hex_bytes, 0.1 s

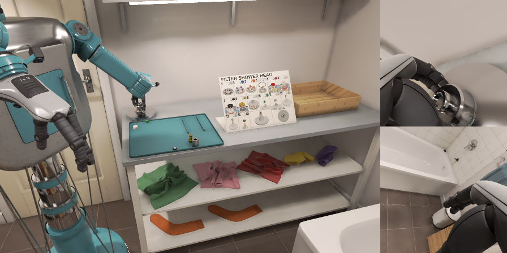R -228 236 363, 0 100 0, 88 0 -48, 96, tips 15 -12 123, 21 106 124, 4 106 125. L -324 603 1418, 2 100 0, 70 -1 -71, 63, tips 15 -8 124, 23 -86 125, 6 -86 125. Base. Camera 1465, -1 47 88, 100 3 0

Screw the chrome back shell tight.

8008008008008008000008008008008008008008008008008008008007FB7FC72959E7FF7E780080080D800801817800800800800
